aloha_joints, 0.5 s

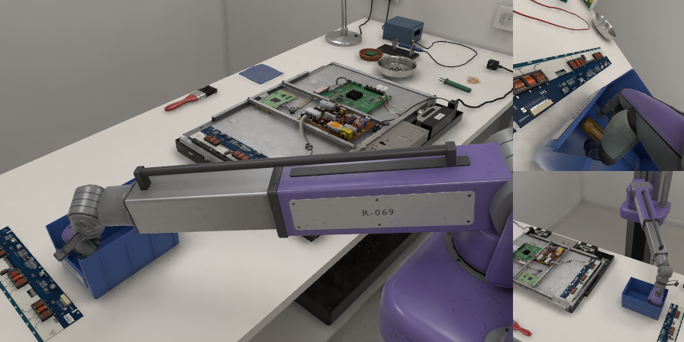R joints -34 78 234 -24 -54 32, 726 389 833, -6 -16 -99, 98 15 -9, 24, tips 15 18 122, 15 77 123, 6 37 87, -9 31 79, -18 33 70. Torso joints 689. Camera -45 626 1596, 57 -56 -59, -71 -70 -2
[-0.589, 1.366, 0.234, -0.422, -0.937, 0.559, 0.26, 0.015, 0.018, 0.122, 0.015, 0.077, 0.123, 0.006, 0.037, 0.087, -0.009, 0.031, 0.079, -0.018, 0.033, 0.070, 0.689]

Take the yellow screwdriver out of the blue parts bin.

[-0.588, 1.354, 0.236, -0.425, -0.925, 0.564, 0.26, 0.015, 0.018, 0.122, 0.015, 0.078, 0.123, 0.007, 0.036, 0.087, -0.009, 0.031, 0.078, -0.018, 0.033, 0.071, 0.689]
